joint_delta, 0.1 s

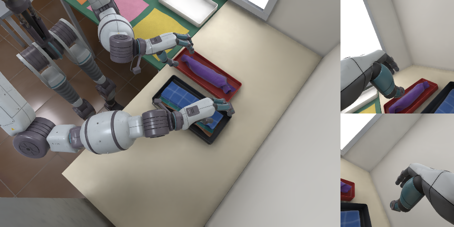R joints 40 14 -44 92 47 -28 -23, 737 176 225, 49 46 -74, 36 66 66, 60, tips 21 18 153, 30 98 155, 6 99 155. L joints 0 14 -23 134 -62 -97 74, 478 290 228, 46 41 -79, -27 -78 -57, 60, tips 21 -18 153, 30 -98 155, 6 -99 155. Torso joints 568. Base. Camera 784 -165 1047, -22 27 -94, 78 63 0

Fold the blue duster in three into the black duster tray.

R465477549535404465550506t500496500i500504500m500504500 L500523517513517508478506t500504500i500496500m500496500 B500500500
